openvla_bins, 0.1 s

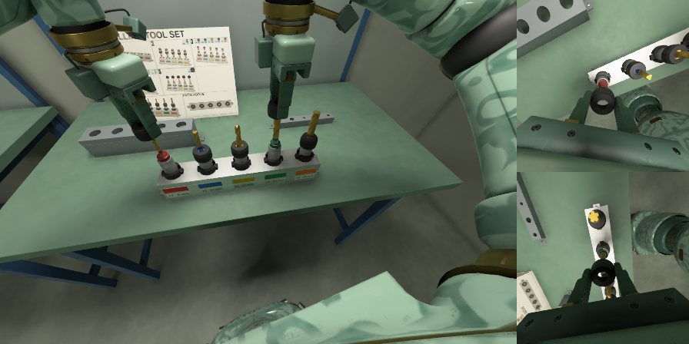R 41 -134 347, 0 63 78, 23 76 -61, 40. L -219 -87 332, 1 63 78, 89 35 -29, 40. Base. Camera 420, 0 -63 -78

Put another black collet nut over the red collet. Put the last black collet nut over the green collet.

128 133 134 128 128 128 69 129 132 134 128 128 128 70 128 128 128
